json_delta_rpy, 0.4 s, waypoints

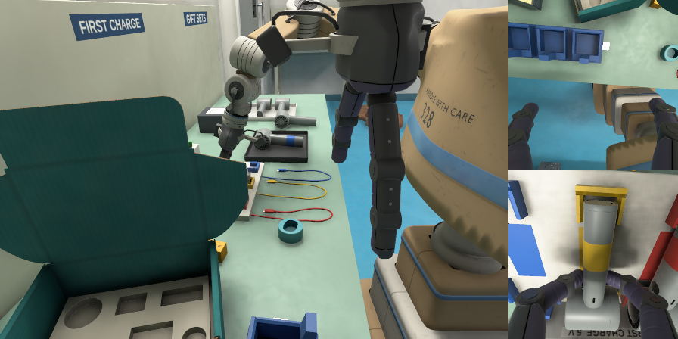R 533 -204 45, 32 -2 -95, 10 99 1, 20, tips 0 -17 145, 0 20 146. L 319 241 273, 0 0 -100, 0 -100 0, 126, tips 0 75 146, 0 -74 147. Base. Camera 397 482 419, 6 -88 -47, -100 -4 -5

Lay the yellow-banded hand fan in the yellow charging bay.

{"right": {"position": {"x": -0.2, "y": -0.3, "z": -0.3}, "grip": 0.33, "thumb": {"thumb_x": 0.0, "thumb_y": -13.5, "thumb_z": 0.5}, "index": {"index_x": 0.0, "index_y": 11.6, "index_z": 0.3}}, "left": {"position": {"x": 0.1, "y": -0.1, "z": 0.0}, "rotation": {"roll": 0.0, "pitch": -0.1, "yaw": 0.0}}, "base": {"forward": 0.2, "left": 0.1, "turn_left": 0.0}}
